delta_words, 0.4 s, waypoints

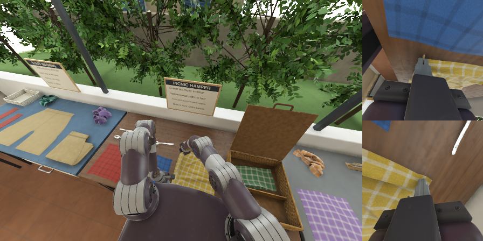R 19 940 498, -13 93 33, -40 -35 85, 0. L -83 925 226, 36 93 -9, 26 -1 97, 2. Base. Head 15 48. Camera 956, 0 74 67, 100 0 0

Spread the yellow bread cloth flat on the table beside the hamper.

R right 1 down 3 tipaway 0 L right 2 down 8 away 1 tipaway 2 tipleft 7 close 2
